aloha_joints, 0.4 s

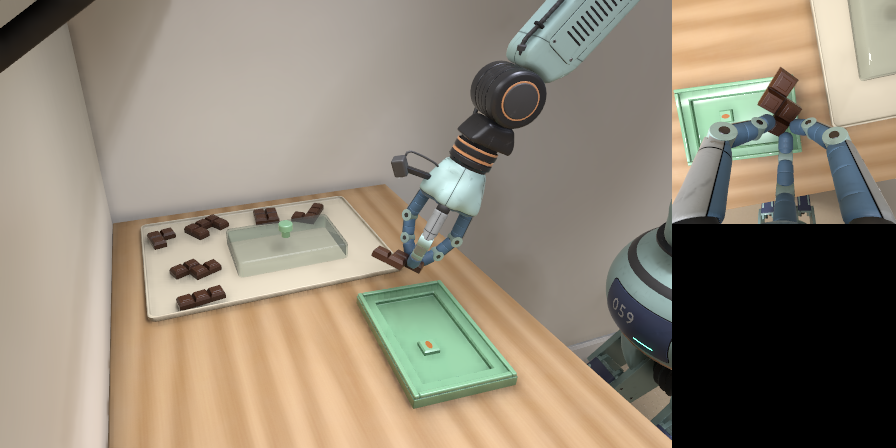R joints 3 9 123 1 16 120, 461 -24 93, 38 -2 -92, -52 -83 -20, 16, tips 0 -20 147, 10 11 147, -10 9 148. Torso joints 244. Base. Camera 727 559 484, -21 -85 -48, -97 23 2
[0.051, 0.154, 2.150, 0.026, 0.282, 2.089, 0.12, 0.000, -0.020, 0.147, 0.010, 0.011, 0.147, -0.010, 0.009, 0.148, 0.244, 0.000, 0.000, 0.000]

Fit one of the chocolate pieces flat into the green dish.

[-0.129, 0.264, 1.957, 0.020, 0.598, 1.767, 0.01, 0.000, -0.010, 0.142, 0.011, 0.006, 0.147, -0.007, 0.000, 0.145, 0.244, 0.000, 0.000, 0.000]
